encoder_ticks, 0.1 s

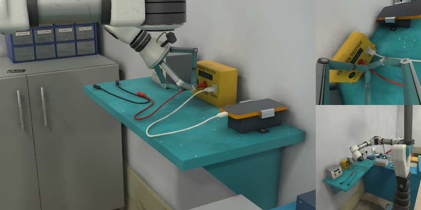R joints 96 10 -95 97 -138 96 80, 655 59 34, 72 -19 -66, -69 -19 -70, 1, tips 0 -6 164, 6 1 168, -8 2 167. Torso joints 273. Camera 190 -1012 375, 29 91 -31, 95 -31 -1
3141,2157,966,3148,479,3135,2963,1,0,-6,164,6,1,168,-8,2,167,273

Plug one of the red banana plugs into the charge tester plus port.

3142,2158,966,3150,478,3136,2964,16,0,-15,167,13,8,168,-13,8,168,273
